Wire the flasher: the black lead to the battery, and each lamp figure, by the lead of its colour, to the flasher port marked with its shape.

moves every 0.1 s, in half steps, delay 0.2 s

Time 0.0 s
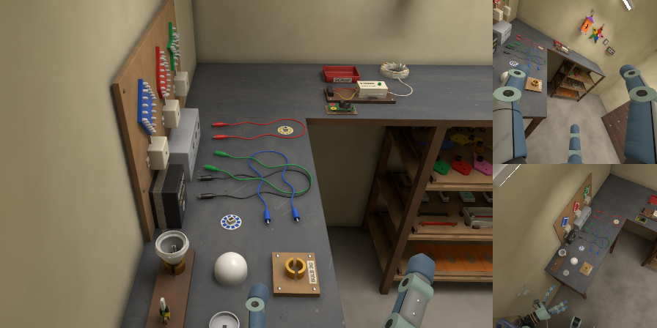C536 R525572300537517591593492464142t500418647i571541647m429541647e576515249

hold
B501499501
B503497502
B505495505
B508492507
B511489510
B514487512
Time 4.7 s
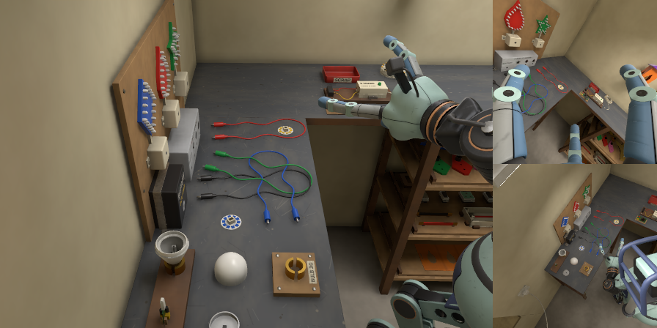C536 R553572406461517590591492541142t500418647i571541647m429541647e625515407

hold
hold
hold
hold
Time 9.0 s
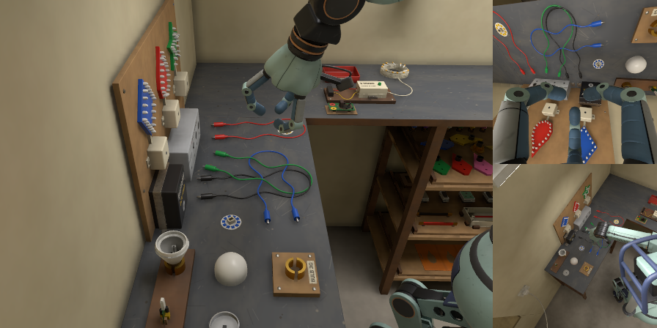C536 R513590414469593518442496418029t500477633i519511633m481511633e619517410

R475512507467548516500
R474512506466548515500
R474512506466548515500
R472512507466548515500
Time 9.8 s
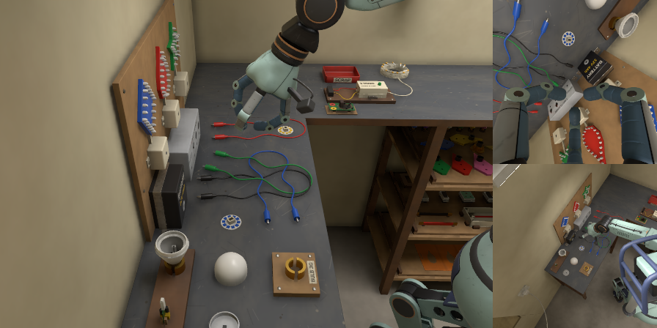C536 R501595416453588498412453493029t500477633i520511633m480511633e615518411

R469514507465548510500
R468516508463548509500
R467516506465544510500
R468516505469540509500
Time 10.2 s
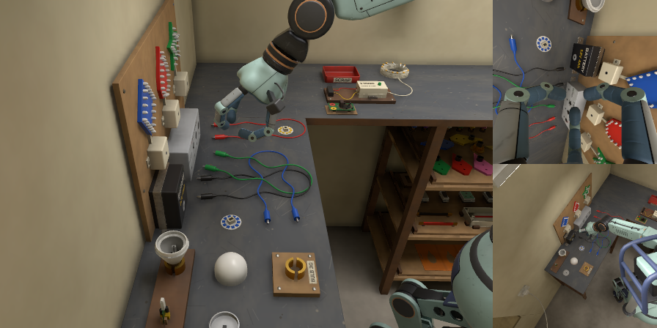C536 R494598417445583493421451538029t500477633i520511633m480511633e612519413

R474514506472534507500
R475510504477530506500
R478510505481524505500
R481510502484518503500
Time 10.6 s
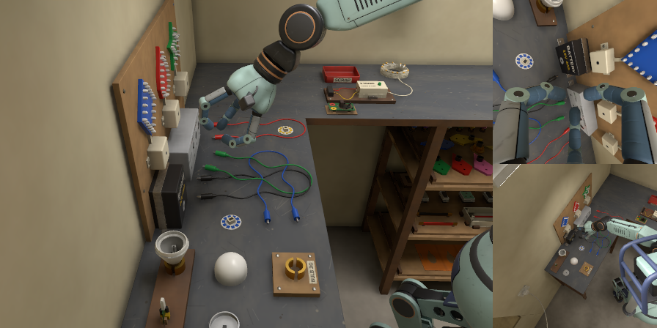C536 R487601418438578491440460569029t500477633i520511633m480511633e607521414

R488506502488512502500
R493504501494508502500
hold
hold
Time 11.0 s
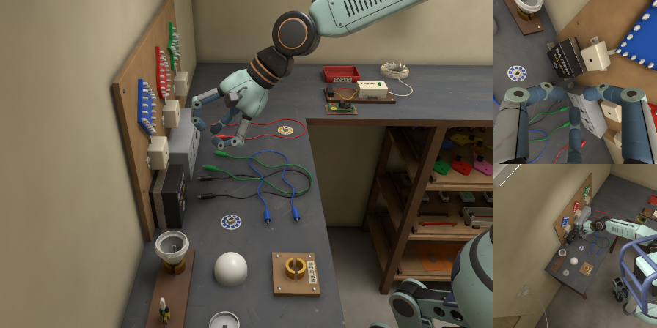C536 R484603419436576491450467580029t500477633i520511633m480511633e604523414

R500500500
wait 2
R500508500e498508501
R500520500e498520501
R500534500e498534504
R500544500e498542504
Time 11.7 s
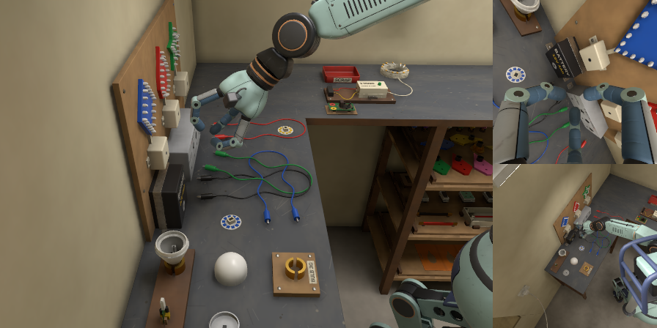C536 R483605419435576491451467581029t500477633i520511633m480511633e604525414

R498554501e495546507
R498552501e495546507
R498548501e498544507
R500542500e499542506
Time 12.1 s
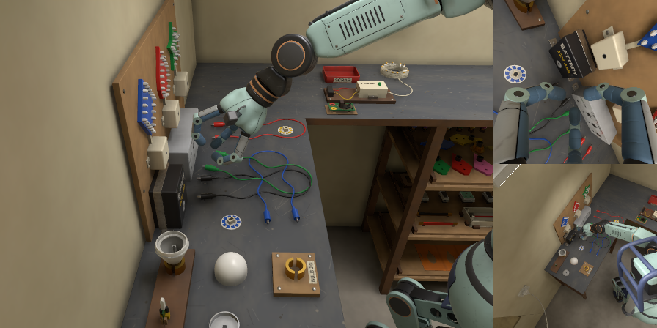C536 R483614419435576491451467581029t500477633i520511633m480511633e603532415

R500536500e502540506
R500538500e501542507
R500542500e501542507
R500538500e501540507
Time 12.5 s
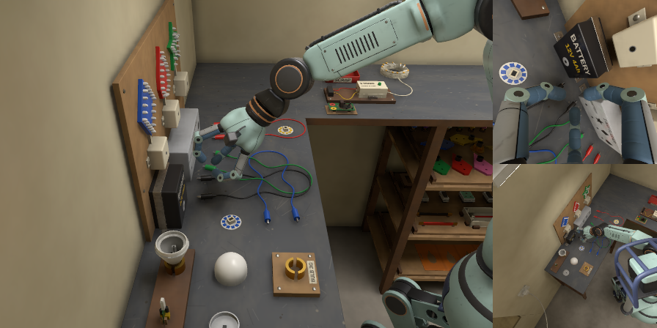C536 R483624419435575491451467580029t500477633i520511633m480511633e603541416

R500536500e502538506
R502534499e502536506
R502532499e502534506
R502522499e504532505
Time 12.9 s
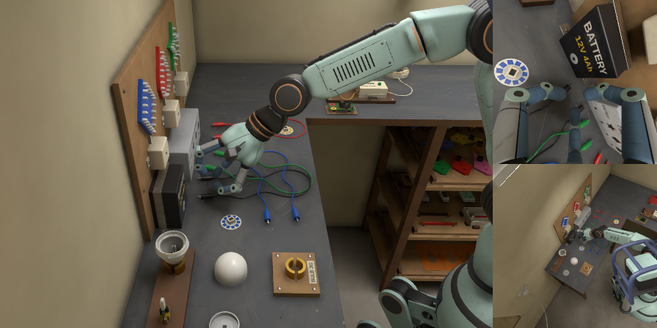C536 R483632419435575491451467581029t500477633i520511633m480511633e603550418

R502512499
hold
hold
hold
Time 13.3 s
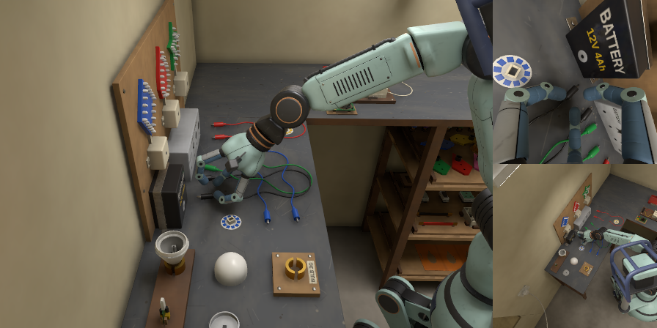C536 R483637419435576491451467580029t500477633i520511633m480511633e604556419

hold
R498510504t500504500i497498500m503498500
R497520505501500502500t500506500i496498500m504498500
R498526504i496498500m504498500
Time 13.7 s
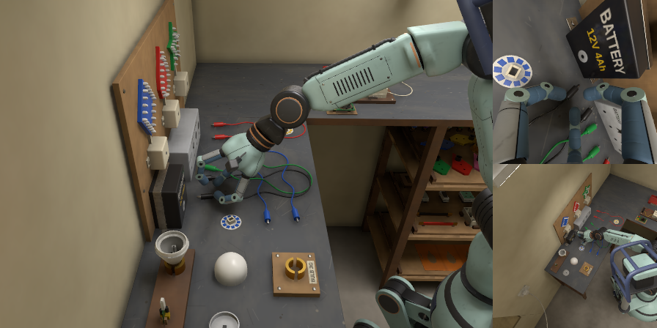C536 R483638419435575491451467581029t500477633i520511633m480511633e604556419

R498524501t500504500i496498500m504498500
R500518500t500504500i496497500m504497500
R500510500i496497500m504497500
R500508500t500504500i496497500m504497500
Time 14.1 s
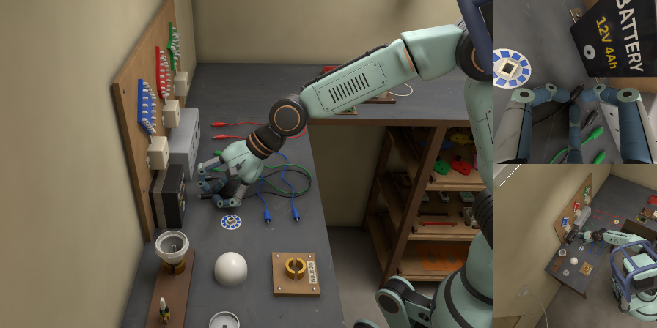C536 R483643420435575492451466580018t500483633i515509633m485509633e602557419

Rt500504500i495498500m505498500
R500508500t500504500i495498500m505498500
Rt500505500i495498500m504497500
Rt500500499i499499499m501499499
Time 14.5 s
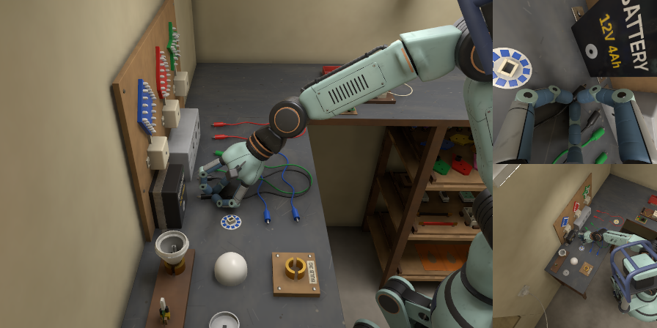C536 R483643420435575492451466580007t500488633i510506633m490506633e602557419

Rt500503497i495497496m504497496
hold
hold
R499504498m505496496
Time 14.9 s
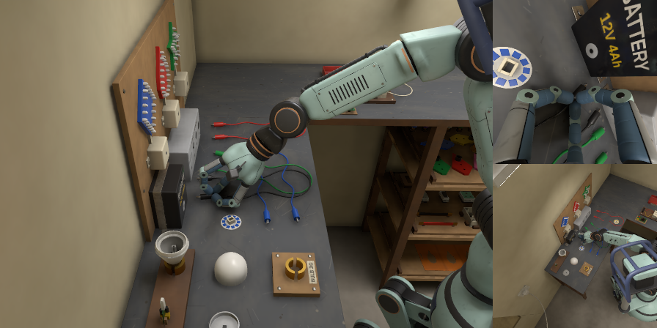C536 R483643420434575492451466580005t500489632i509505632m491506633e602557419

R499500498t500505497i498499500m506495495
R500494500
R502488499t500506497i498499500m507494494
R504478499i495497497m508494494
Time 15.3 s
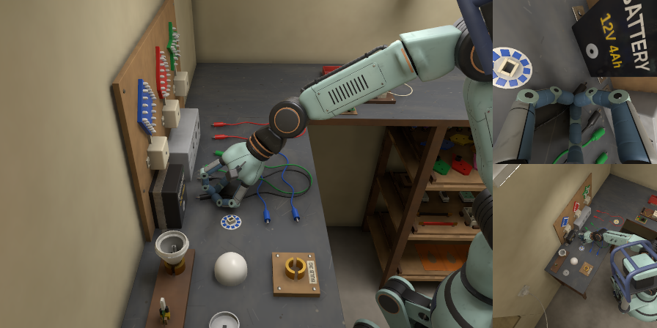C536 R483643420435575492451466580002t500490632i506503630m492506632e602557419

R504472499t500506496i494497496
R505468496498504501500t500507495i493496495m509493492
R505466491500508503500t500508495i493496495m510492492
R504470486500510503500
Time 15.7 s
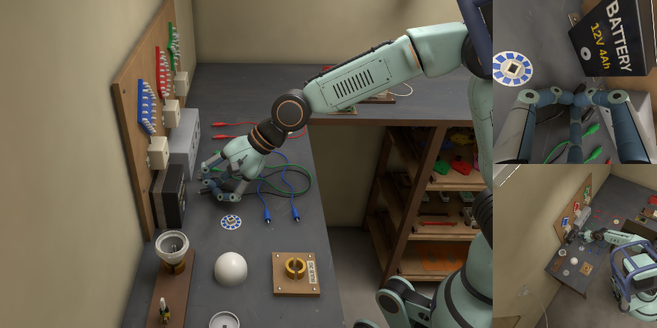C536 R484638419434575492451466581001t500490632i505503630m492506633e604556419

R503474482500510503500t500509494i492495494m512492490
R502484478500510503500i491495493m512491489
R503490472500510503500
R502500470500512503500
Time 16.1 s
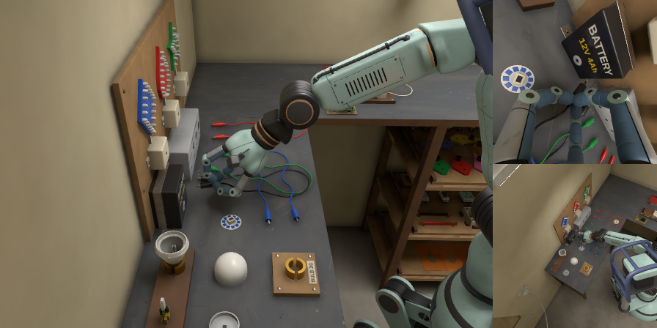C536 R485632416432574496458466584001t500490633i505503630m492506633e608555418

R499508470500512503500
R494516474500510503500
R491520479500510503500
R492524486500508503500
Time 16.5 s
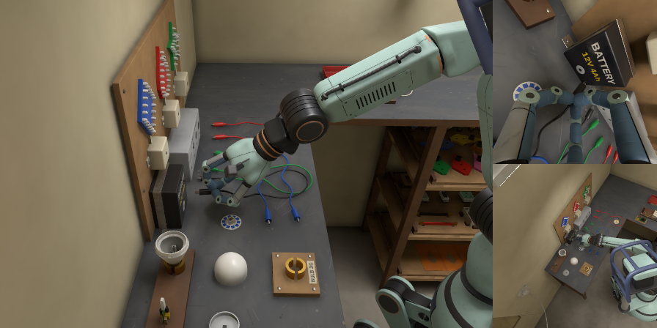C536 R485632410431572502466465587001t500490633i505503630m492506633e609554417

R492524493500506503500
R493520498
R494518499
hold
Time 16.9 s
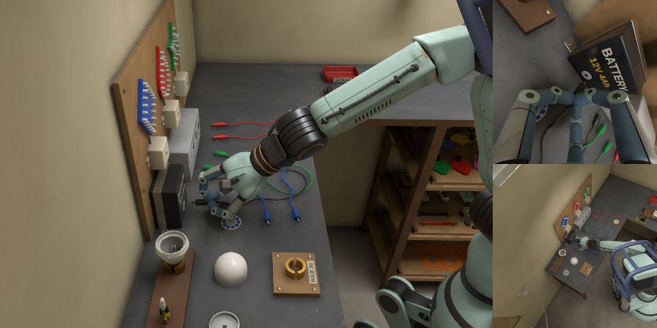C536 R483637407429571506472464589001t500490633i505503630m492506633e605555416

hold
R500500500
hold
hold
hold
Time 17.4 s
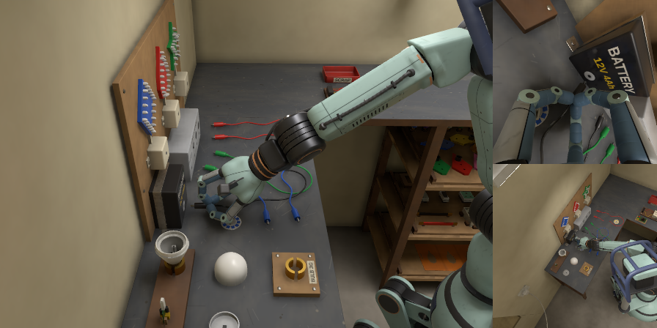C536 R482639407429571506472464589001t500490633i505503630m492506633e604556415

R500498500500502500500
R497498500
R495498497501504502500
R493498498
R493498498500502500500
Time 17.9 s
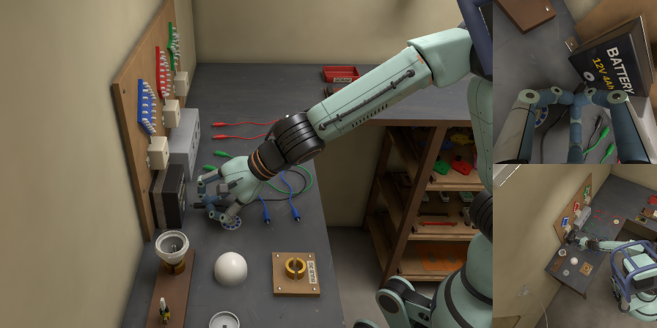C536 R482639407429571507473464589001t500490633i505503630m492506633e603556415

R492500499498502501500
R492500499
R492500499
R490500500
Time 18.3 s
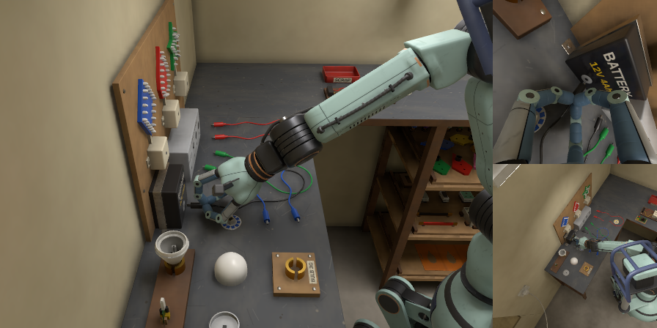C536 R480639407429570508475464590001t500490633i505503630m492506633e602557415

R490502500
R490502500
R490500500t500511492i489494491m514490487
R487500500t500512491i488493490m516489486
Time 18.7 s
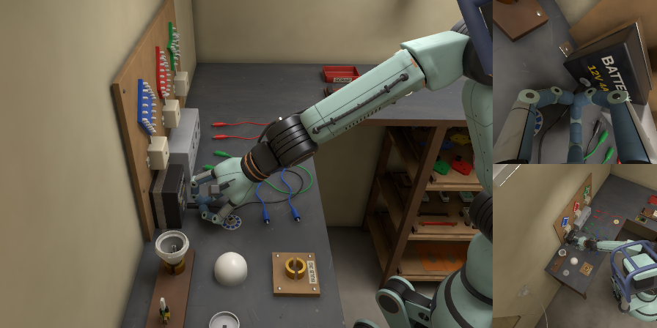C536 R479639407429570508475464590001t500490633i505503630m492506633e600557415

R484500500t500513490i486492488m517488484
R484502500
R482502499
R484500500500500500500
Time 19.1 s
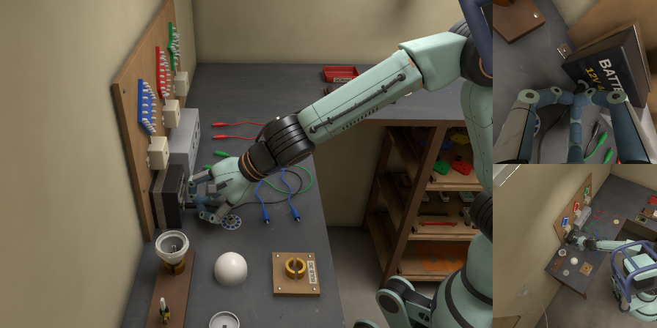C536 R477639407429570508475464590001t500490632i504503630m492506633e599558415

hold
R486500498
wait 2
R493500501t500512492i489494491m516489486
R498500501t500499503i502501504m503497500
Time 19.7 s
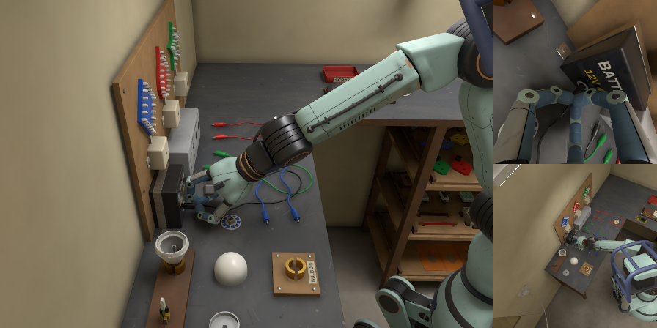C536 R477639407429570508475464590001t500490632i504502630m492506633e598558414

R500500500t500478512i525515515m479511512
Rt500463513i536521516m467518513
R500502500t500465510i542525515m466519511
R500502500t500480503m479511504
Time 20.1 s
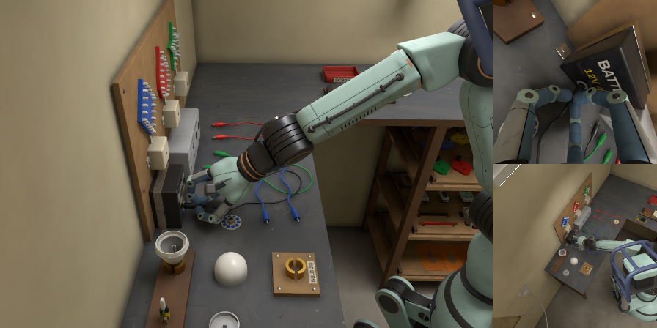C536 R477639407429570508475464590016t500480640i510505635m485509639e599558415

R498492501t500491501i531518503m490505501
R497484500t500494500i531517501m493502501
R500476500501500494500t500484500i521511501m499499500
R501470504501498492500t500498500m499500500
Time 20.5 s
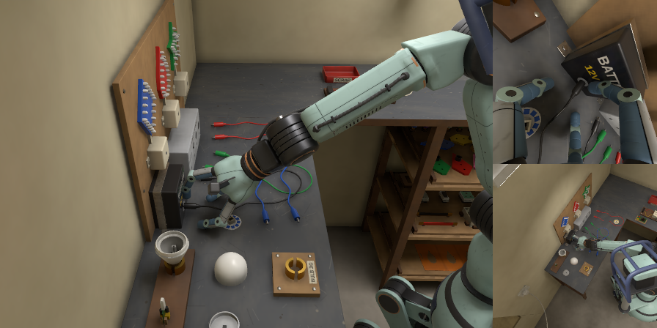C536 R479638407429570508475464590068t500454646i528517645m459524647e601557415

R503466507500496484500i520509501
R508462514499496480500t500506500i521510501m500501500
R513460526499494473500i521510500
R516462536499492467500i519510500
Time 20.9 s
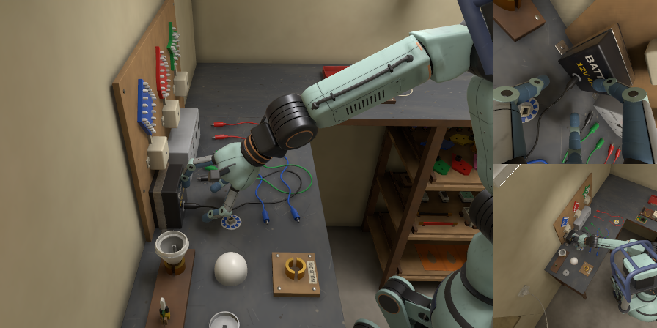C536 R481631409434575507471466589077t500449646i535520646m458524647e603556415

R518472542500492464500i516510500
R516482546498492463500
R515492547498492463500i506506500
R513496548500492464500i501504500
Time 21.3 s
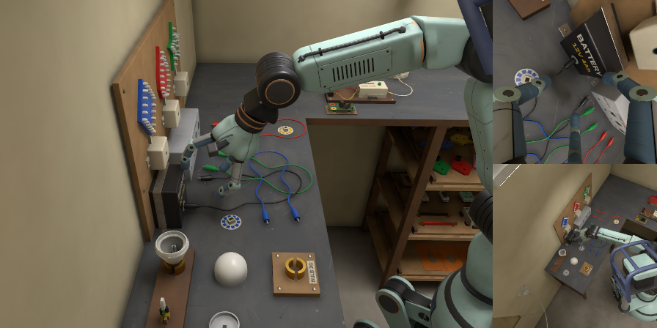C536 R485625417453588504459474587088t500451646i551527647m458525647e602557416

R513498548501492463500i495499500
R514500550501492463500i489494500
R514502550500492464500i489493500
R514506553501492466500
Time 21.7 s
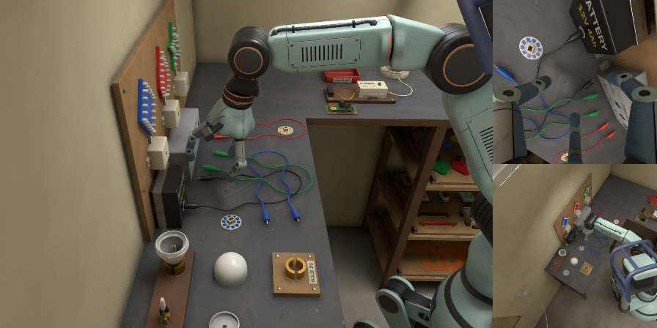C536 R490624428482598502447489584088t500451646i550529647m458525647e588565419

R512514550501494469500
R507522543500496472500
R499530531500496477500
R496536521501496482500
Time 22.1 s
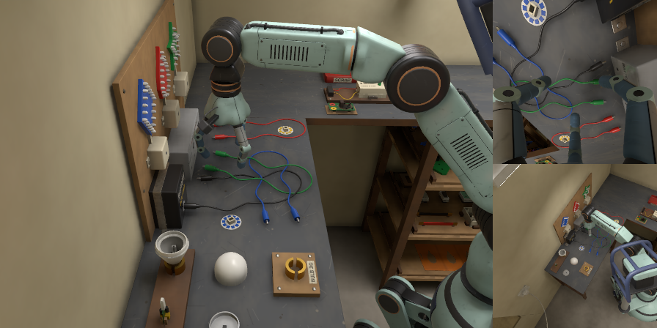C536 R493626438503600501442501582082t500451646i543525647m458525647e577573422

R495530509
R494520502
R497510500
hold
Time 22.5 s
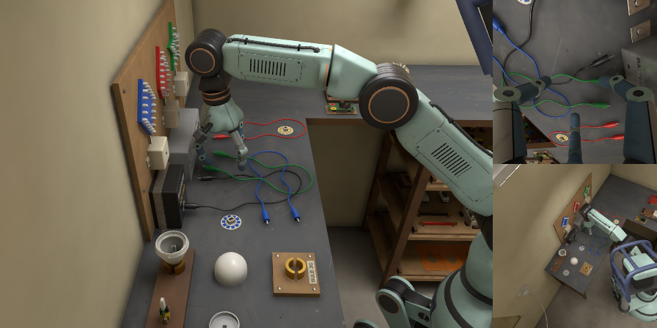C536 R492633442514599501441507580082t500451646i543525647m458525647e568583424

hold
hold
R500504500
R499510498
R500518497
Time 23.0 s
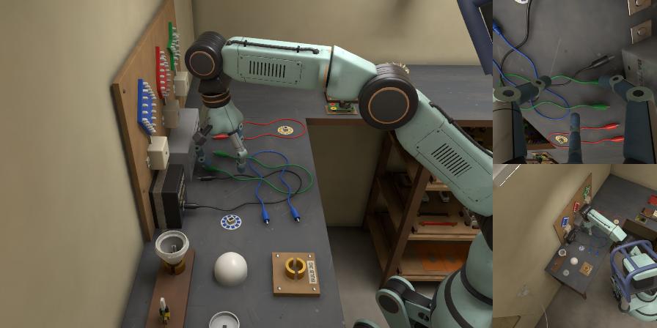C536 R492634442513599502441507580082t500451646i543525647m458525647e568584424

R501522494
R500520490
R500516484
R501508476
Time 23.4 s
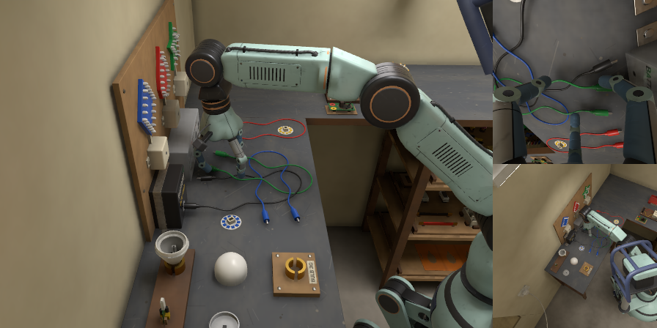C536 R492638441514599502441507580082t500451646i543525647m458525647e568583424

R503502472
R503500472
R503500475
R502500483
